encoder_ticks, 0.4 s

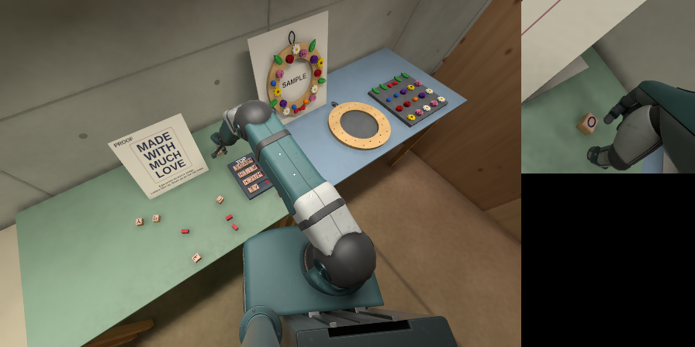R joints -27 73 76 -5 -10, 647 307 65, 4 -9 -100, 83 56 -1, 25, tips 15 19 124, 15 75 126, 6 43 74. Torso joints 831. Base. Camera 5 168 945, 48 -4 -87, -8 -100 0
1743,2878,2909,1987,1940,25,15,19,124,15,75,126,6,43,74,831,0,0,2048

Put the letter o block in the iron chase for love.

1735,2949,2794,2024,1941,25,15,20,124,15,75,126,6,44,74,831,0,0,2048
